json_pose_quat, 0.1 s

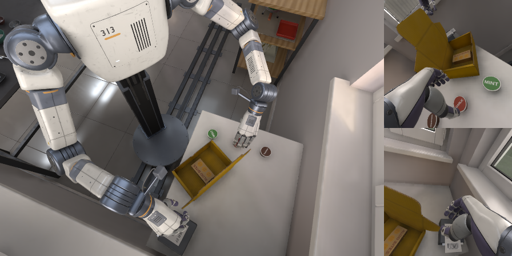R 575 -136 259, -3 35 -94, 100 8 0, 26, tips 15 26 124, 21 67 125, 4 68 125, -13 68 122, -28 70 109. L 460 245 116, 0 -6 -100, -55 83 -5, 74, tips 15 -2 125, 21 -91 126, 4 -91 125, -13 -92 122, -28 -92 108. Base. Camera 609 -113 923, -33 23 -91, 57 82 0
{"right": {"position": [0.575, -0.136, 0.259], "rotation": [0.129, -0.666, -0.725, -0.120], "gripper": 0.026, "thumb": [0.015, 0.026, 0.124], "index": [0.021, 0.067, 0.125], "middle": [0.004, 0.068, 0.125], "ring": [-0.013, 0.068, 0.122], "little": [-0.028, 0.070, 0.109]}, "left": {"position": [0.460, 0.245, 0.116], "rotation": [0.009, 0.288, -0.957, 0.026], "gripper": 0.074, "thumb": [0.015, -0.002, 0.125], "index": [0.021, -0.091, 0.126], "middle": [0.004, -0.091, 0.125], "ring": [-0.013, -0.092, 0.122], "little": [-0.028, -0.092, 0.108]}, "base": [0.000, 0.000, 0.000]}

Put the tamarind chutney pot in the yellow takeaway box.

{"right": {"position": [0.576, -0.136, 0.259], "rotation": [0.129, -0.666, -0.725, -0.119], "middle": [0.004, 0.067, 0.125]}, "left": {"position": [0.489, 0.289, 0.104], "rotation": [0.017, 0.346, -0.938, 0.029], "ring": [-0.013, -0.091, 0.122], "little": [-0.028, -0.093, 0.108]}}
